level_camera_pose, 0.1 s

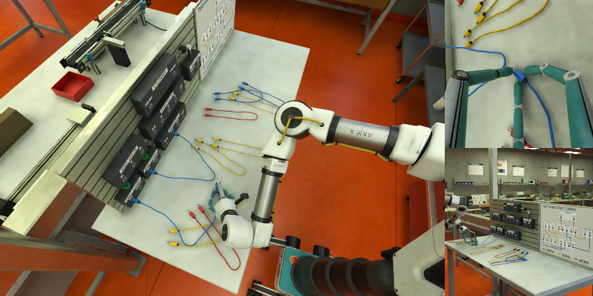R -2 884 298, -19 70 69, 19 72 -67, 22, tips 0 -18 199, 16 7 199, -15 7 199. Base. Camera 899, 2 87 49, 100 -2 0
R499721324481570569519572433022t500500500i500500500m500500500 B500500500

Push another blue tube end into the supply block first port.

R499722325482570569519571433024i500502500m499502500
